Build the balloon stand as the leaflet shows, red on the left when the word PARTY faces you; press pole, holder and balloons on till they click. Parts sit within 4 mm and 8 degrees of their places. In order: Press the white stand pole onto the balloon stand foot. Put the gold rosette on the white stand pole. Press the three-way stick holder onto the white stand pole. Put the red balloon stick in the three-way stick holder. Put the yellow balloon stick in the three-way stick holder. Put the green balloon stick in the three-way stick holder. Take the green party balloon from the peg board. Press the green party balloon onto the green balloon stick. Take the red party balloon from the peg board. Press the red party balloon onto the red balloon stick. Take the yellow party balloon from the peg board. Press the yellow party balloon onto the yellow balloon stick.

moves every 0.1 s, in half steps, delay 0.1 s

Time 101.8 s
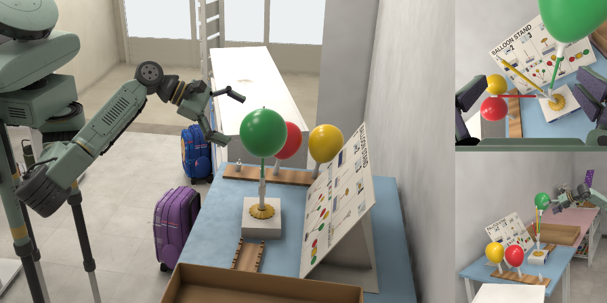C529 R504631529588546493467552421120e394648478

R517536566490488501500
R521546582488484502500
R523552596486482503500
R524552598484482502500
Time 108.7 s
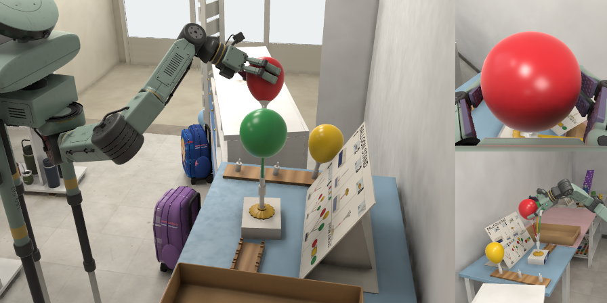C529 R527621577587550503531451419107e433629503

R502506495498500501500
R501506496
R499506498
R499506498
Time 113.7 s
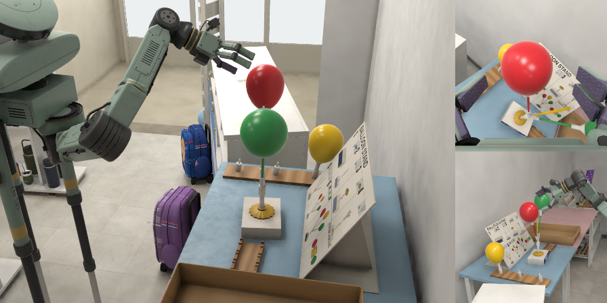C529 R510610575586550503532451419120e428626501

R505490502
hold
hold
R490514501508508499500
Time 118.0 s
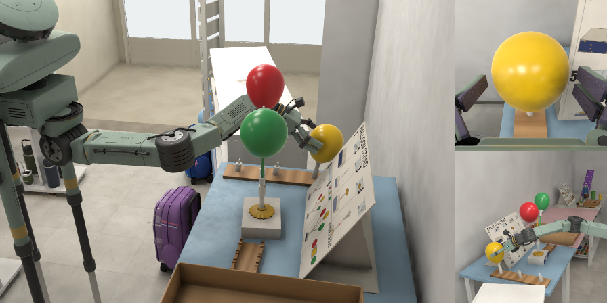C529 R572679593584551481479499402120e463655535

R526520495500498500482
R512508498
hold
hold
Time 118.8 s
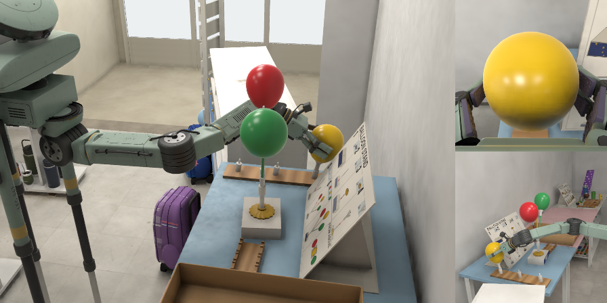C529 R577682592584551482480499402104e464657537

R486492503496500482500
R488484502497500484500
R496478501
R502468499
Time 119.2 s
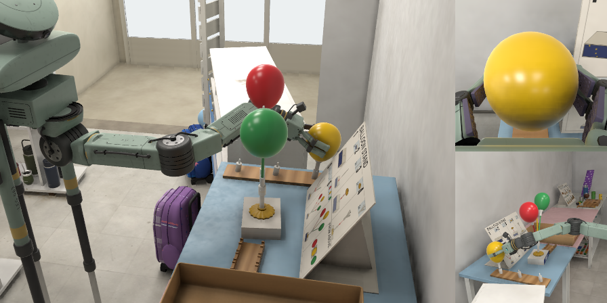C529 R575679592588543481479500402104e463657535

R504462501
R504462501
R504470501
R502482499
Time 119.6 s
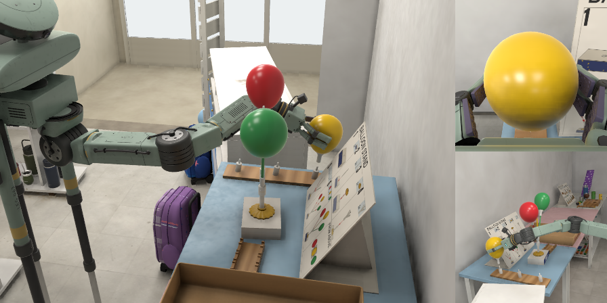C529 R576672592588543481480499402104e463654536

hold
hold
hold
R480502497
R456502490
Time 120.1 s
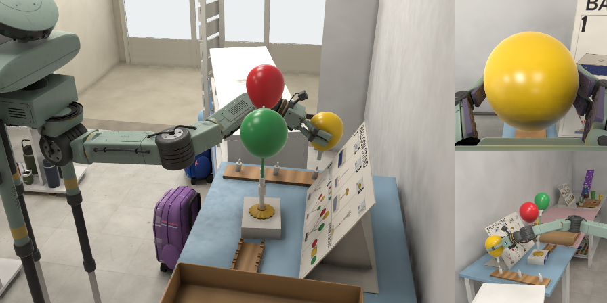C529 R576671592588543481479499402104e463653536

R426500484
R404500481e468488435
R393500481
R388502478
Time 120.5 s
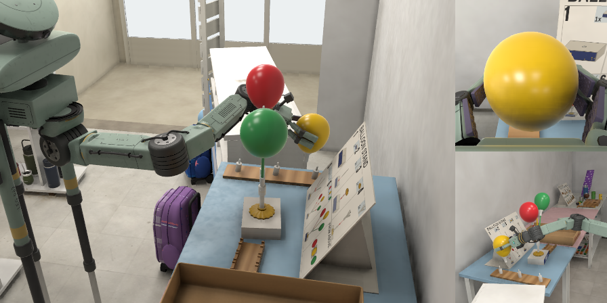C529 R562672589589542481480500402104e458653526

R388502476
R391500475
R391496473500502500500
R389488469e454482448
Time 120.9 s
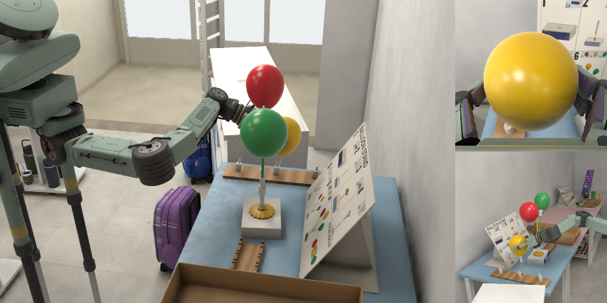C529 R540672585589542482480500402104e450651513

R394478464e450478450
R399466460
R411454453499500498500
R420442448
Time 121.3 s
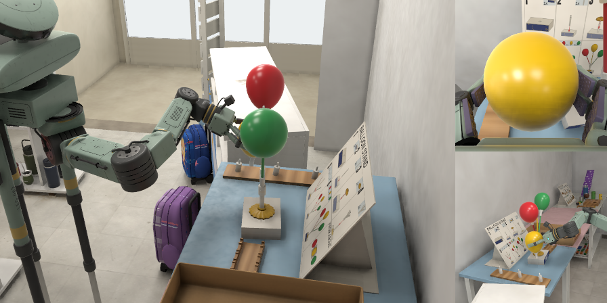C529 R518667578589542481480500402104e440648502

R437428444499500496500
R451416439
R469408437499502496500
R483406440499502496500
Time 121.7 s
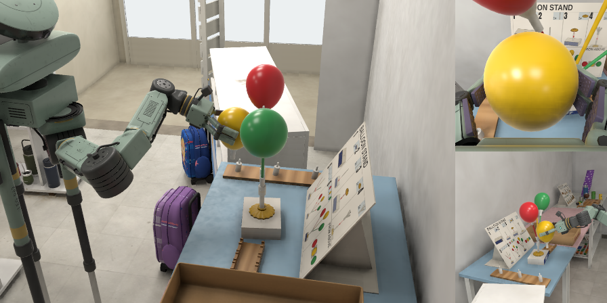C529 R504653566590539482480500402104e426645491

R496402442499500496500
R503400444499500496500
R515400446498500494500
R524400449
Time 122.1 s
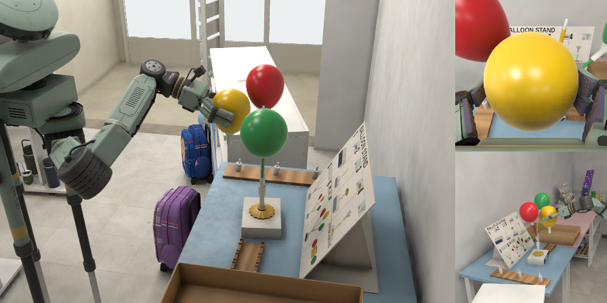C529 R502631553591536481480500402104e414641486

R534404454501500496500
R542402457501500496500
R550406461500500494500
R556412465
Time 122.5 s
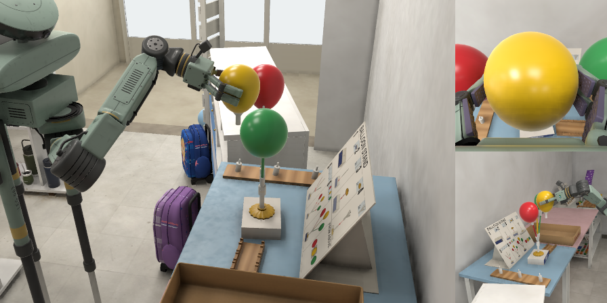C529 R509613544592535481480500402104e414636487

R559422468
R555440474499500496500
R539472484
R522500490
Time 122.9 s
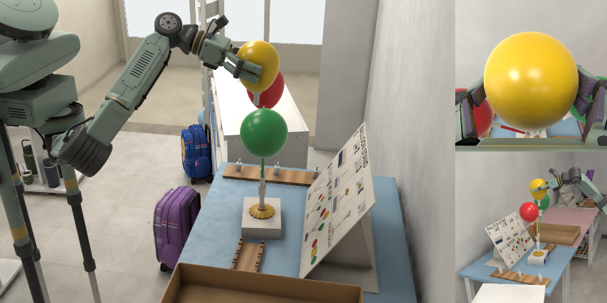C529 R520597538593533482480500402104e418630492

R509510497
hold
R501502502500500500505
hold
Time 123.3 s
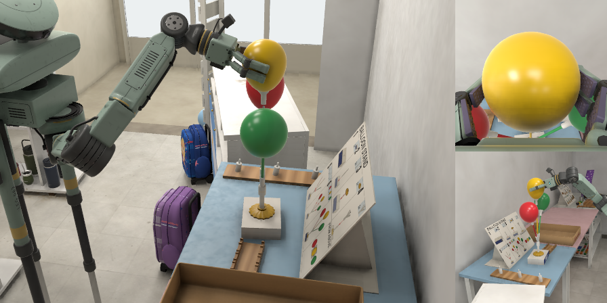C529 R523597537593532481480500402106e419630492

R500502500
hold
hold
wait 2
R501500497497500499504
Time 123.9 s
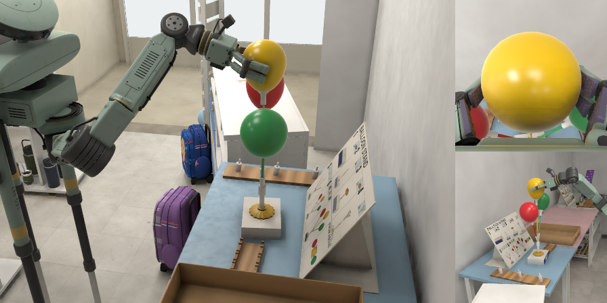C529 R523597537593532481480500402108e419631492

R503502497
R501504497
R500504500
R500506500
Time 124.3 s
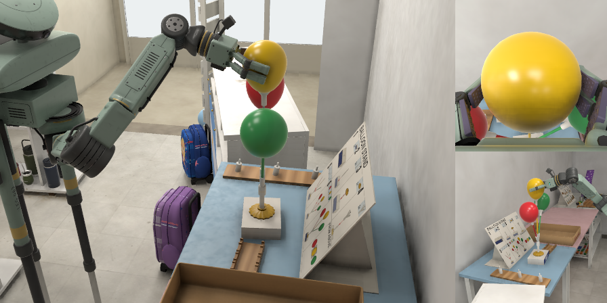C529 R523598536593531481480499402108e418631492

R500506500
R500506500
R500506500
R500506500
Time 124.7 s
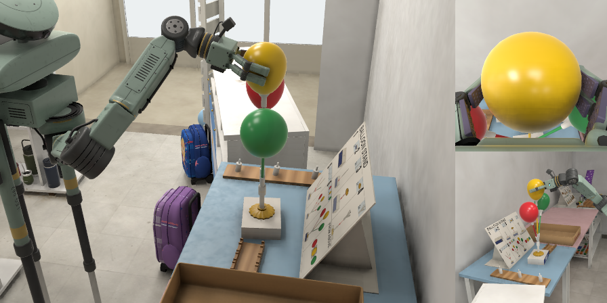C529 R523599536593531481480499402108e418632492

R500508500
R500510500
R500512500
R500512500
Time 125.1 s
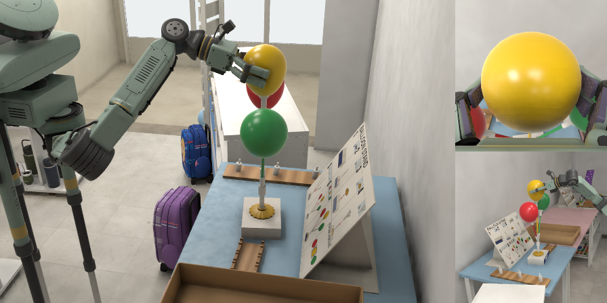C529 R523601536593531481480499402108e418633491

R500510500
hold
hold
hold
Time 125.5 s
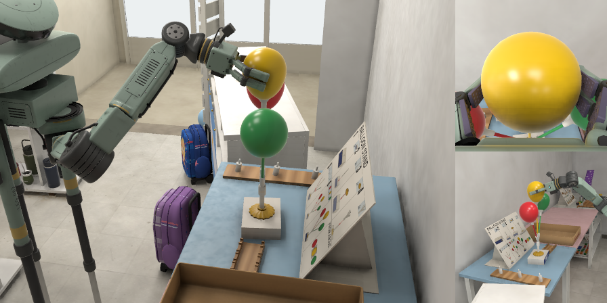C529 R523602536593531481480499402108e418634491

R502502499500500500490
R500506500
R500508500
R500510500
R502512499
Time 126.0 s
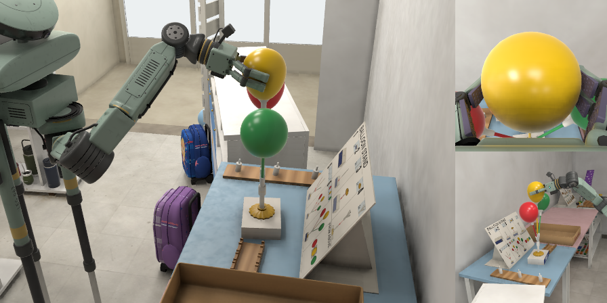C529 R523602536593531481480499402107e418634490

R504514499
R504516499
R504518499
R504502499501500502500
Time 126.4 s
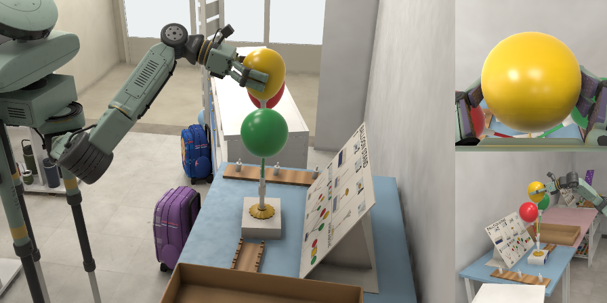C529 R523602536593530481480499402108e418634490

hold
hold
hold
hold
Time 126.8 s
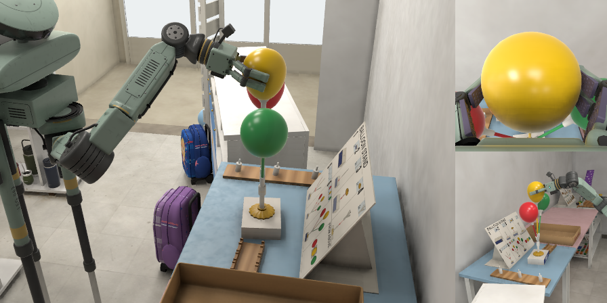C529 R523602536593531481481499402107e418634490

hold
R502504499501500502512
hold
hold
hold
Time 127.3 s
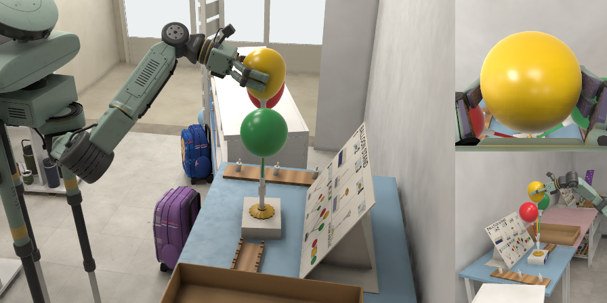C529 R523603536593532481480499402111e418634490

hold
hold
R496498499
R482494502
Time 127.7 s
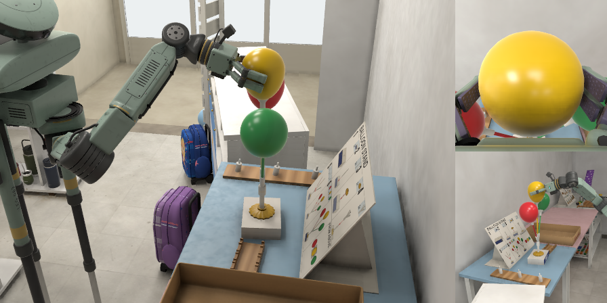C529 R523603536593532481481499402120e418634490

R464486506
R441480513
R426474518
R418472519
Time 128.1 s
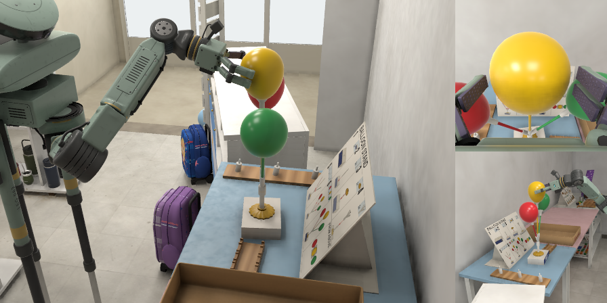C529 R512599538593531481480500402120e413632489

R416470519
R422474515
R440480511
R458486508
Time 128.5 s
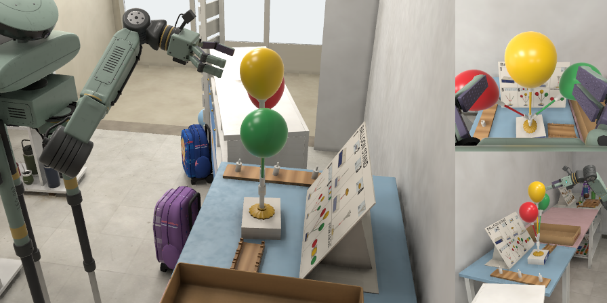C529 R497594542593531481481499402120e407628488

R475490507
R489496504
hold
R500500500
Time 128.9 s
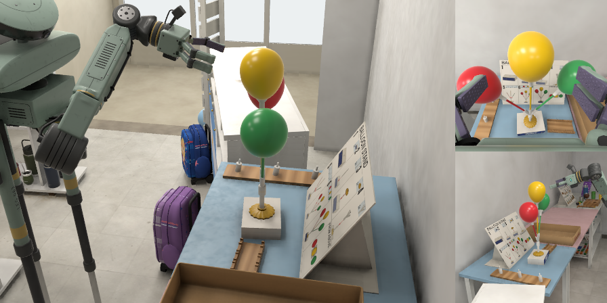C529 R493593542593532481480499402120e405627488

hold
hold
hold
hold
